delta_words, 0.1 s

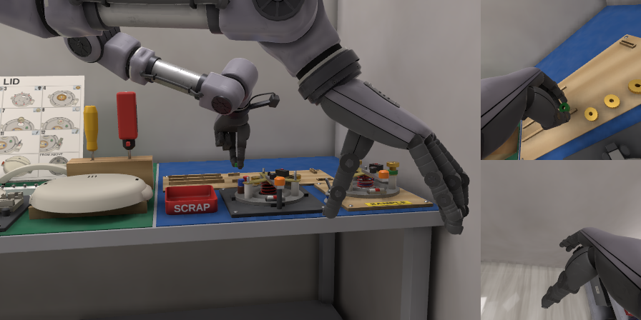R 151 140 492, 0 100 0, 95 0 -30, 96, tips 15 -12 123, 26 105 124, 5 106 125, -16 106 122, -40 102 103. L -6 205 1167, 0 100 -1, 16 -1 -99, 15, tips 15 -29 124, 22 -59 125, 5 -57 125, -12 -43 56, -28 -40 50. Base. Camera 253, 0 17 99, 100 1 0

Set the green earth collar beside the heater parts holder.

R right 0 L down 24 near 2 tipaway 0 close 15t501491498i499506498m500504498r500500500l500500500 B500500500
